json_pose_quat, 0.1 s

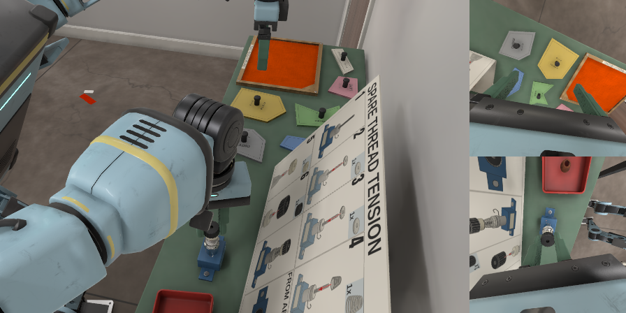R 521 -130 93, 0 1 -100, -97 -23 -1, 25. L 594 295 180, 0 0 -100, 0 100 0, 110. Camera 567 -493 602, -2 72 -69, 100 6 3
{"right": {"position": [0.521, -0.130, 0.093], "rotation": [0.004, -0.783, 0.622, 0.000], "gripper": 0.025}, "left": {"position": [0.594, 0.295, 0.180], "rotation": [0.000, 0.000, 1.000, 0.000], "gripper": 0.110}}

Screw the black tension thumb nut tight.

{"right": {"rotation": [0.004, -0.786, 0.618, 0.000], "gripper": 0.040}, "left": {"position": [0.594, 0.296, 0.180]}}
